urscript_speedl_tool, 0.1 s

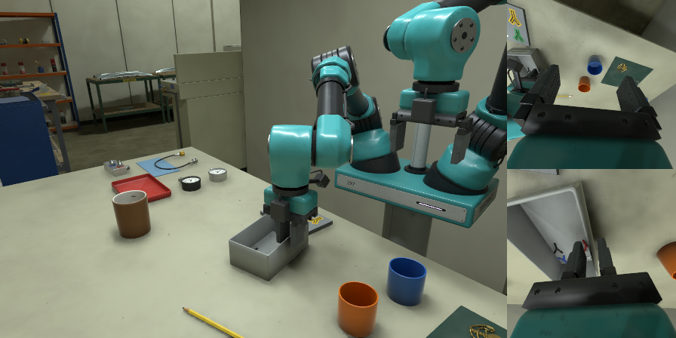R 62 374 611, 0 100 -1, 80 0 -60, 22. L 302 190 590, 0 100 0, 69 0 -72, 94. Camera 435, -1 35 94, 100 3 0

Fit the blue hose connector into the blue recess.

speedl(in_tool([-0.009, -0.008, -0.103, 0.00, 0.00, 0.00]), a=5) # right
rq_move(196) # right
speedl(in_tool([0.000, 0.000, 0.000, 0.00, 0.00, 0.00]), a=5) # left
rq_move(0) # left
